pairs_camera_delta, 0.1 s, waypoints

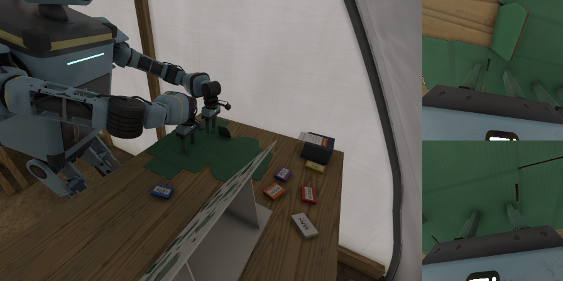R -105 23 913, -1 83 56, -49 48 -73, 60. L 0 -63 1009, 0 83 56, -50 48 -72, 50. Base. Camera 544, 1 -83 -56

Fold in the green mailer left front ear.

R: position x=+0 y=+12 z=+4 rotation rx=-0.2 ry=-0.3 rz=+0.0 grip=+1 | L: position x=-20 y=-39 z=+58 rotation rx=+0.6 ry=-0.4 rz=+0.4 | base forward=+0 left=+0 turn_left=+0.0
